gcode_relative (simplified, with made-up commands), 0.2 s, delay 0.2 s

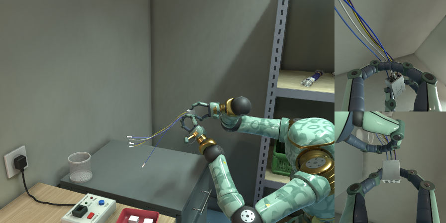R 497 21 310, 98 10 -17, 15 17 97, 14, tips 0 -11 96, 0 14 95. L 528 45 304, 70 -36 62, -49 38 78, 0, tips 0 5 85, 0 -3 85. Camera 379 1049 689, 19 -92 -34, -98 -20 1

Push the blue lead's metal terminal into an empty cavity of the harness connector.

T1 G91 G1 X0.0 Y0.0 Z0.0 A0.0 B0.0 C0.0 S0.0
T2 G91 G1 X1.1 Y1.0 Z-0.2 A1.6 B-2.2 C-0.4 S0.0
